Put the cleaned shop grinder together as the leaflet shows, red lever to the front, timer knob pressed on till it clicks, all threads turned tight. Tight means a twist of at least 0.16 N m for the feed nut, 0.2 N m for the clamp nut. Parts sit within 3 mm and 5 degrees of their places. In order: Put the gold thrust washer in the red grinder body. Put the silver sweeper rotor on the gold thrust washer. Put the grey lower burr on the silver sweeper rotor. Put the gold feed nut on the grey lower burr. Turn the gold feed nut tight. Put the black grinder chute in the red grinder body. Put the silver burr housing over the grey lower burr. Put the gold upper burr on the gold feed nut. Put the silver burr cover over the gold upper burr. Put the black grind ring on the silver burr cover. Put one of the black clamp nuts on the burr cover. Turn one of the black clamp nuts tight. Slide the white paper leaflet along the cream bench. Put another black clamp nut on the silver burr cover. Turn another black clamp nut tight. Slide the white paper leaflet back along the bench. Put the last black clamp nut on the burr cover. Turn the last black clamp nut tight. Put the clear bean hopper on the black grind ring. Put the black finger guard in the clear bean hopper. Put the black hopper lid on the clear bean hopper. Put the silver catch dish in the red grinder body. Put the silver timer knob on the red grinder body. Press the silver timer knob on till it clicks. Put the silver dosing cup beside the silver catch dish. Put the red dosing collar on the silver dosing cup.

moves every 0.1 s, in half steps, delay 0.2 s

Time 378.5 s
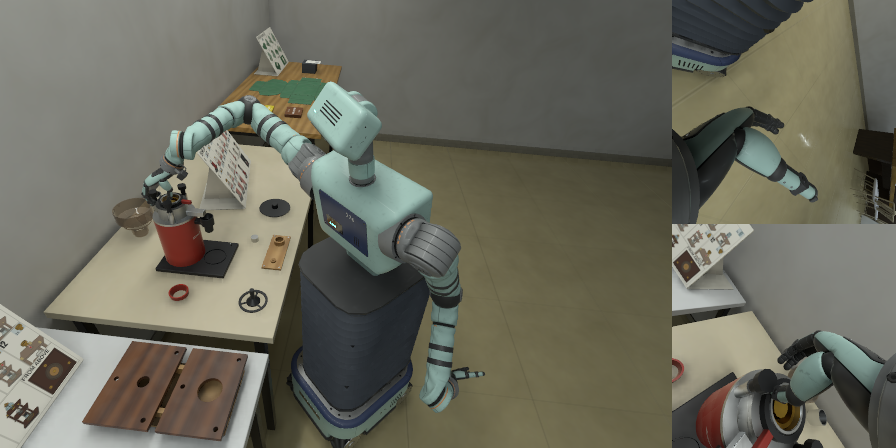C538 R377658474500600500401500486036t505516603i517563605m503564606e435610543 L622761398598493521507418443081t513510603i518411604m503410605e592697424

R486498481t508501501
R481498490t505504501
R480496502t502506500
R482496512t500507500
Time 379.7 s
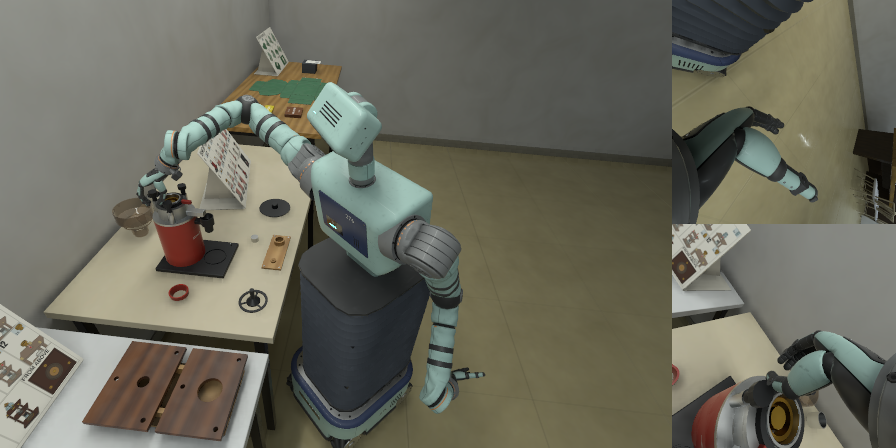C538 R374658474500600500401500486018t514533600i517563605m503564606e435611544 L622761398598493521507418442081t513510603i518411604m503410605e592696424

R512498471t500480502
R500496470t505487501
R487496479t508495501
R480496491t509501501
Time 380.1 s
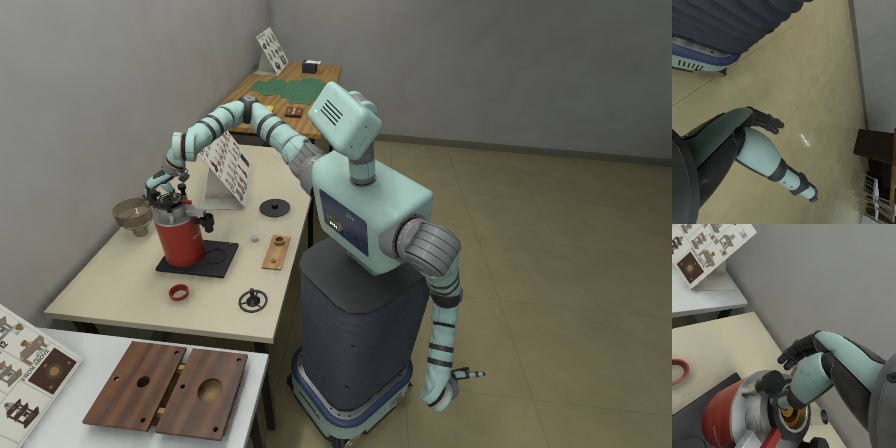C538 R378659471500600500401500486044t502508604i517563605m503564606e433609541 L623761398598493521507419442081t513510603i518411604m503410605e592697424

R478496501t508507501
R478498510t506512501
R483498519t501516500
R490496528t496519500
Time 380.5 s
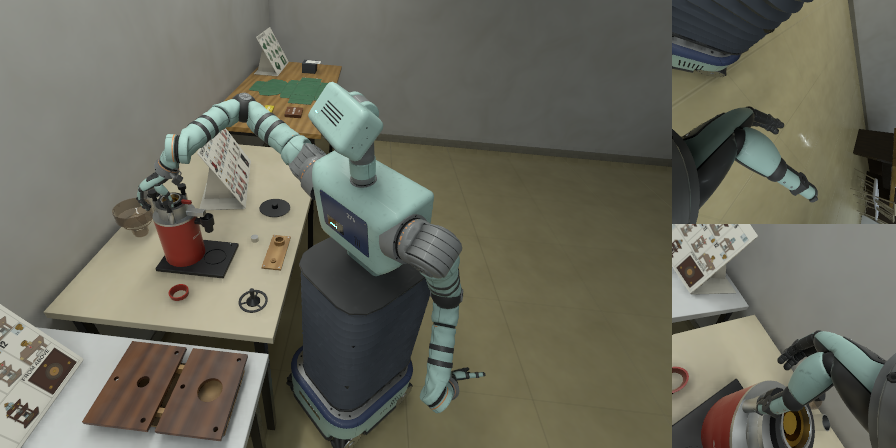C538 R374658469500600500401500486053t516499604i517563605m503564606e432607538 L623761398598493521507419442081t513510603i518411604m503410605e592697424

R500496537t492520499
R512498542t487516499
R530498537t484507500
R544500519t485496502e520510524
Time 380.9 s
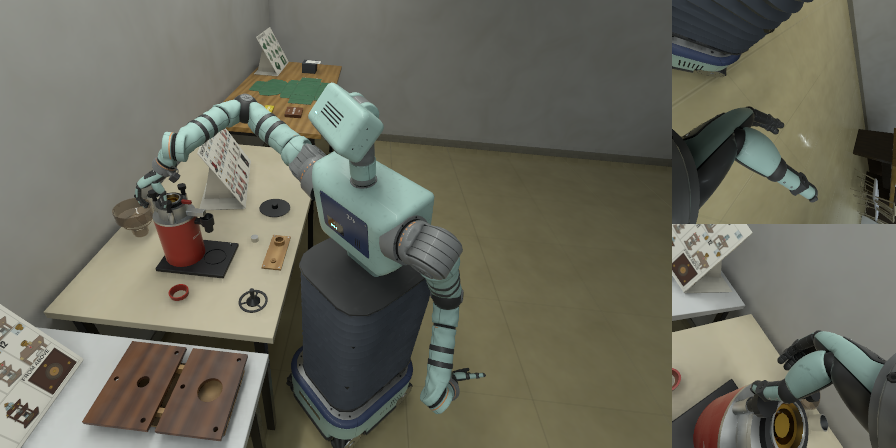C538 R373658472500600500401500486029t528522603i517563605m503564606e434610543 L623761397598493521507419442081t513510603i518411604m503410605e592697424

R544500488t489489502e507496505
R533496468t494491501
R517496475t501492501
R506498492t504494501
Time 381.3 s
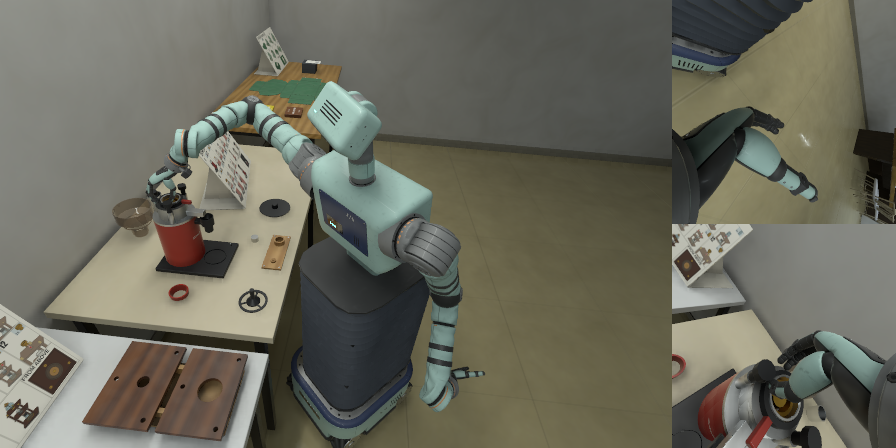C538 R380658475500600499401500486029t509522603i517563605m503564606e436611545 L623761398598493521507418443081t513510603i518411604m503410605e592697424

Rt505496501
hold
hold
hold
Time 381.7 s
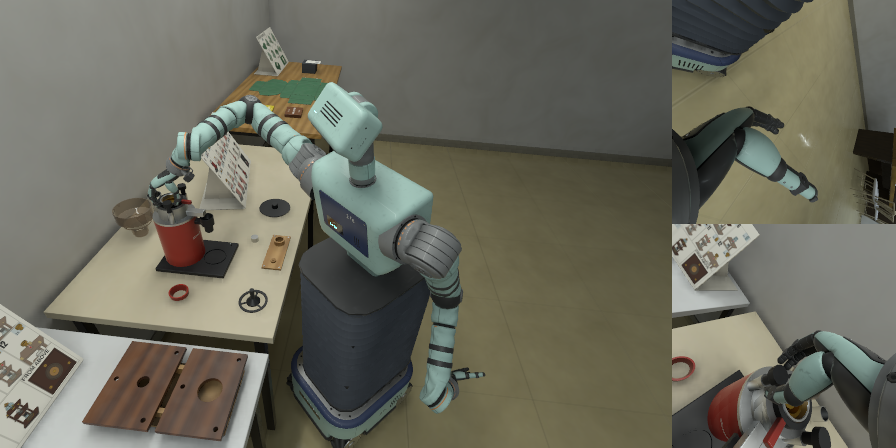C538 R381658473500600500401500486036t512515604i517563605m503564606e436611544 L622761398598493521507418442081t513510603i518411604m503410605e592697424

R503496497
R503494497500494500500
R504494500500466500500
R504496502500436500500
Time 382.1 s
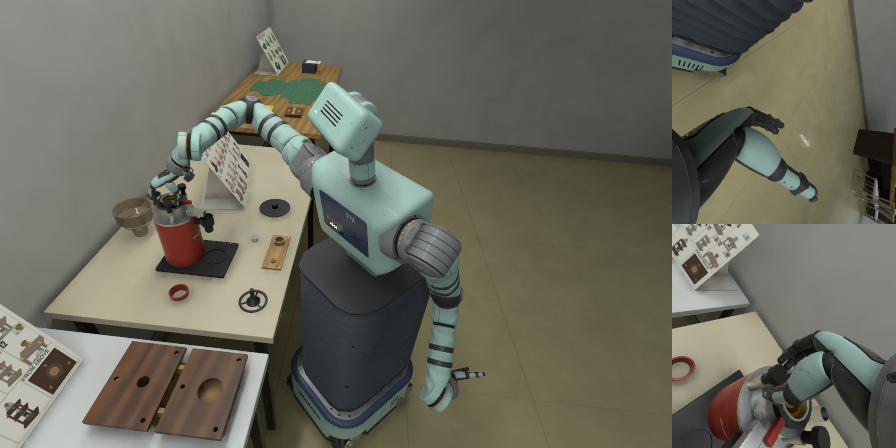C538 R382658472500600500401500485036t513515605i517563605m503564606e436611544 L623761398598493521507419442081t513510603i518411604m503410605e592697424

R504496502499424502500
R504496502499422502500
R502496501500422500500
R500496500500420500500
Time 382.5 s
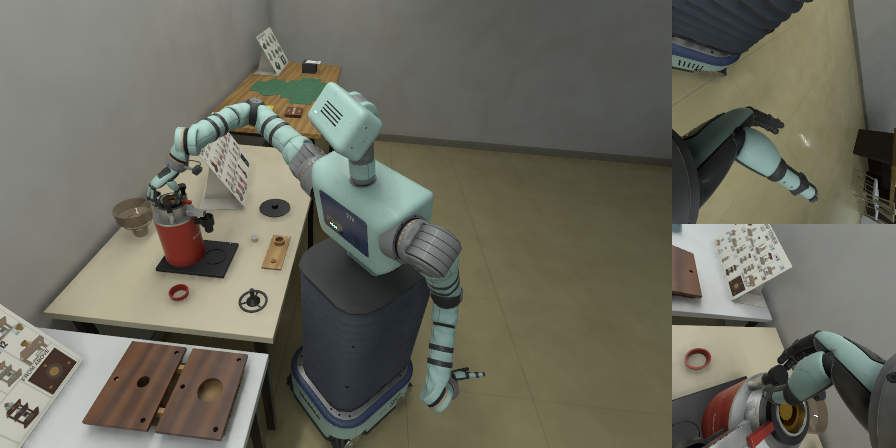C538 R382658472500600500419500441036t513515605i517563605m503564606e439616550 L623761398598493521507418442081t513510603i518411604m503410605e592697424

R500496500500420500500
R503496499498428499500
R503496499497456501500
R502496501499484502500
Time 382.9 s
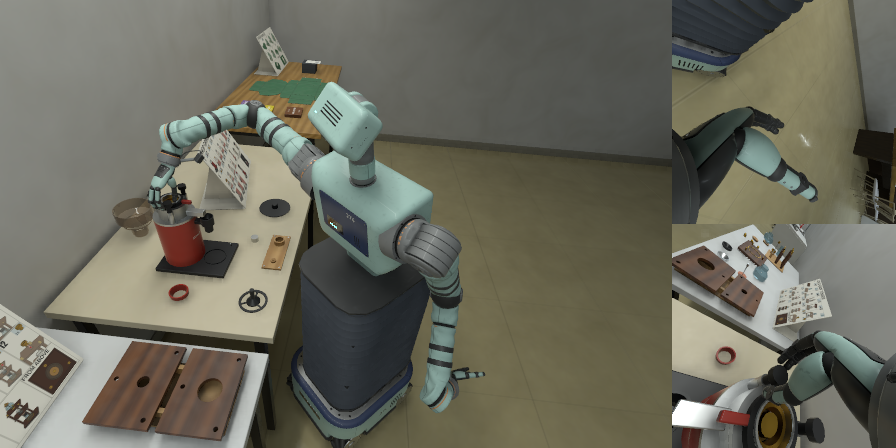C538 R382658472500600500467500406036t513515605i517563605m503564606e437615547 L623761398598493521507418442081t513510603i518411604m503410605e592697424

hold
hold
hold
hold
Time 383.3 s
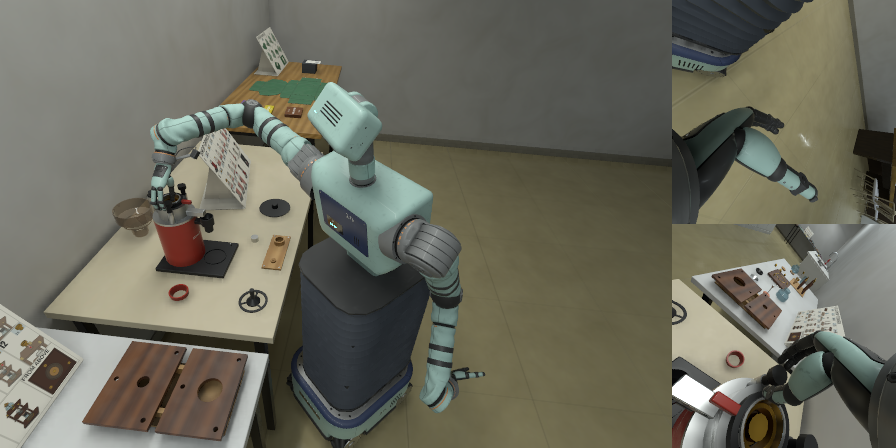C538 R382658473500600499480499402036t513515605i517563605m503564606e436615547 L623761398598493521507418442081t513510603i518411604m503410605e592697424

Rt500506500i500494500m500493500
Rt500512500i500489500m500488500
Rt500513500i500488500m500488500
Rt500506499i500497499m500497499
Rt501517494i500490496m500495497
R503496499t503530486i499481492m501491494
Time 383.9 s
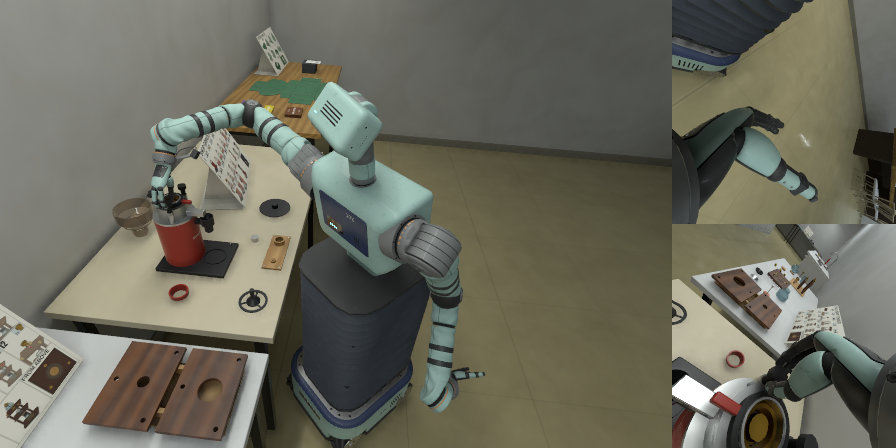C538 R382658473500600499480499402021t513522605i518556606m503555607e436615547 L623761398598493521507418442081t513510603i518411604m503410605e592697424

Rt505536481i499477490m501487494
hold
Rt504536481i499476489m500486494
hold
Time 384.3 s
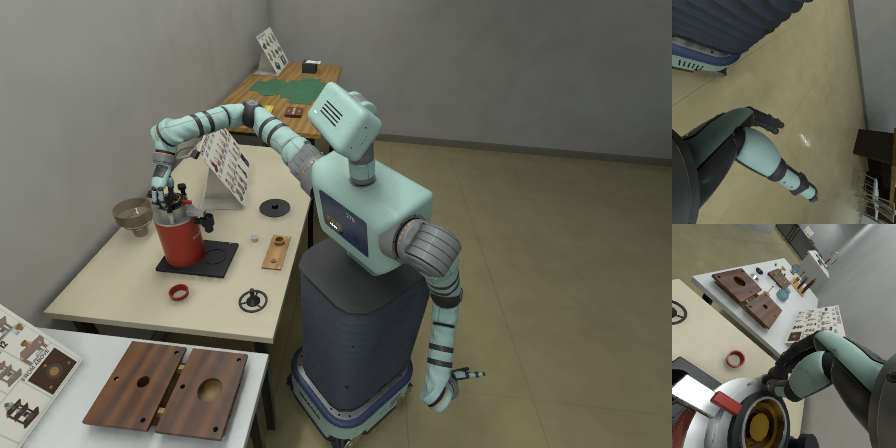C538 R382658473500600500480500402018t513525604i517555605m503555605e436615547 L623761398598493521507418443081t513510603i518411604m503410605e592697424

R503494499500524500500
R503496497501564498500
R503494497500590500500
R503494497500596500500
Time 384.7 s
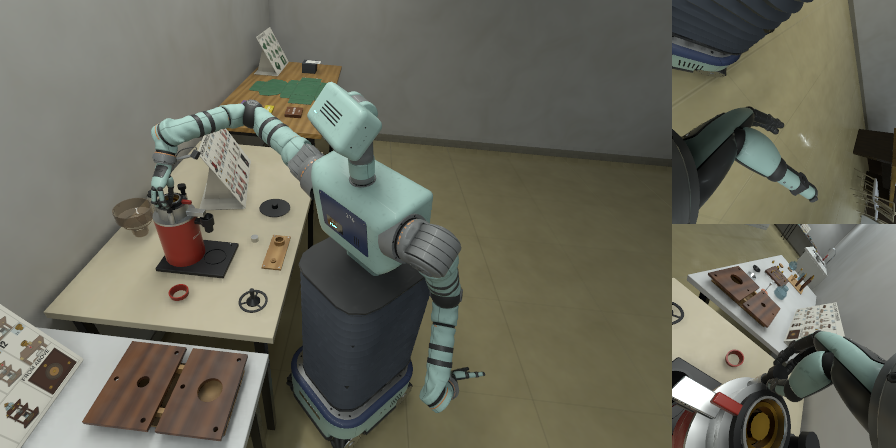C538 R382658473500600500466500406016t512525604i521553604m502554605e438617549 L622761398598493521507418442081t513510603i518411604m503410605e592697424

R503494497500598500500
R501494498499600502500t509535481i495478490
R501494498499600502500
R503494499500598500500
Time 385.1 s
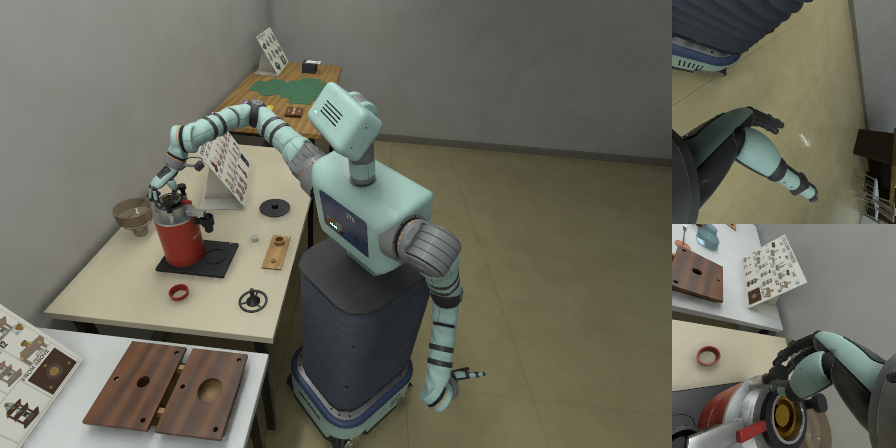C538 R382658472501600500411501454016t510525604i522553604m502555605e438614547 L622761398598493521507418442081t513510603i518411604m503410605e592697424

R502494501502576501500t508534482
R502494501502536501500
hold
hold
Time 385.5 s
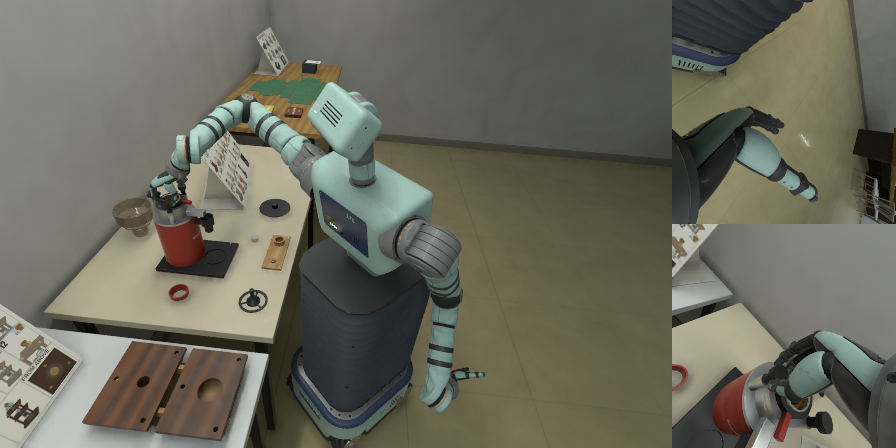C538 R382658472500600500401500514017t511525604i519554605m502554605e432607539 L622761398598493521507419442081t513510603i518411604m503410605e592697424

Rt508533483m502487495
Rt504518494i498488496m501493498
Rt499500500i500499500m500499500
Rt500499500i500501500m500501500
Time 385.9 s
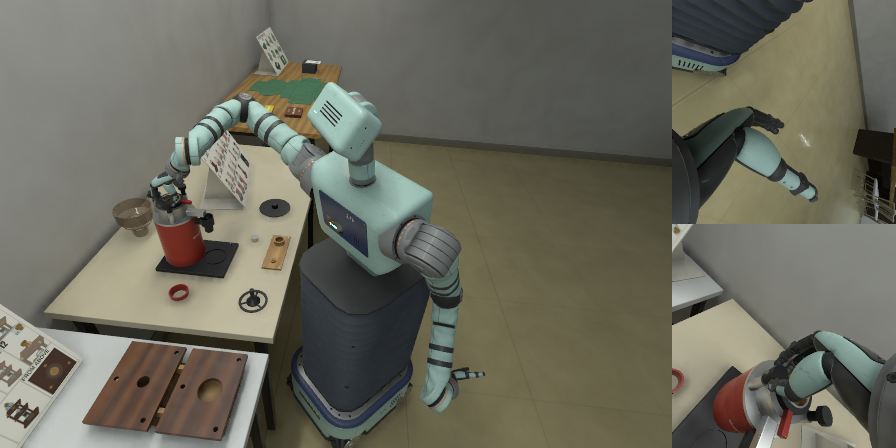C538 R382658472500600500401500515017t512525604i519554605m502554605e432607539 L623761398598493521507419442081t513510603i518411604m503410605e592697424

Rt500499500i500501500m500502500
Rt500499499i500502499m500502499
Rt500498499i500502499m500503499
Rt501491500i499509500m500508500
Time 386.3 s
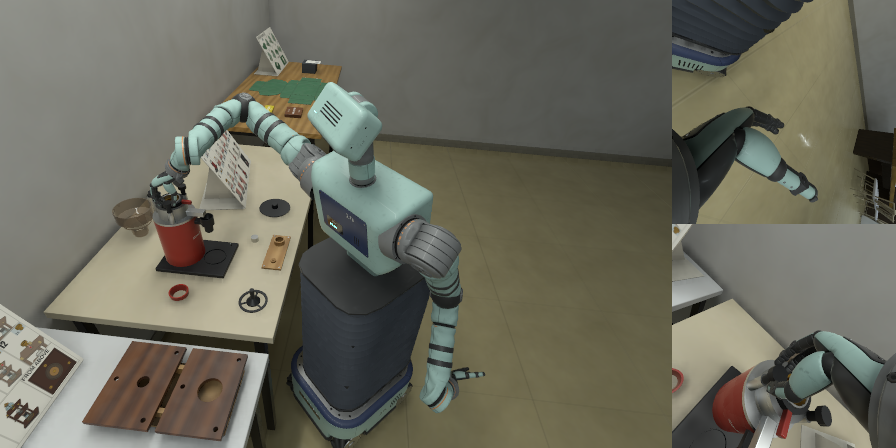C538 R382658472500600500401500515022t511522604i520557605m502557605e432607539 L623761398598493521507418442081t513510603i518411604m503410605e592697424

Rt501492500i498510500m501507500
Rt501495501i498506501
Ri499500500m502501500
R503496499
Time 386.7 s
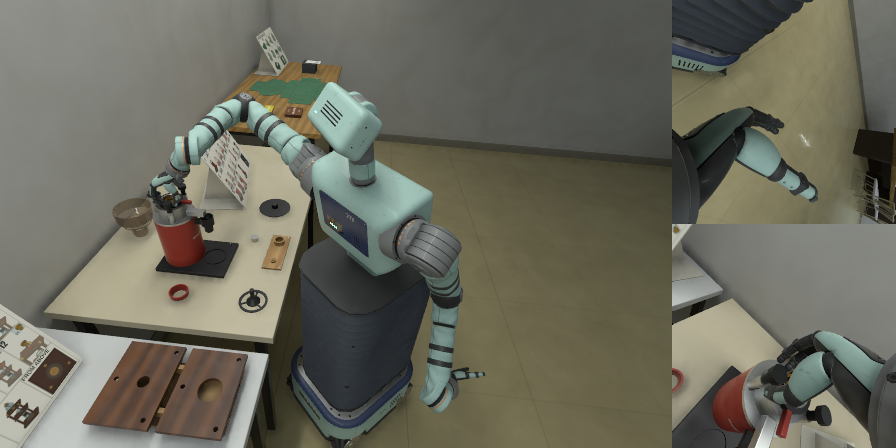C538 R382658472500600500401500515038t512515604i518566605m502564605e432607539 L622761398598493521507419442081t513510603i518411604m503410605e592697424

hold
R503496499500478500500
R504496500500436500500
R504496502499410502500e536534552
